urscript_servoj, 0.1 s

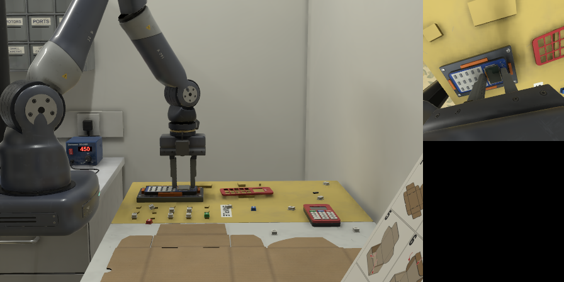R joints -33 38 108 0 34 123, 366 204 38, 0 0 -100, 100 0 0, 34. Torso joints 517. Base. Camera 434 -1257 393, 0 99 -17, 100 0 -1
servoj([-0.5835, 0.6673, 1.8769, 0.0058, 0.5924, 2.1470])
rq_move(176)
set_torso([0.517])
set_base([0.000, 0.000, 0.0000])

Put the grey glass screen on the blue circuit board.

servoj([-0.5842, 0.6603, 1.8778, 0.0049, 0.5996, 2.1486])
rq_move(227)
set_base([0.000, 0.000, -0.0002])
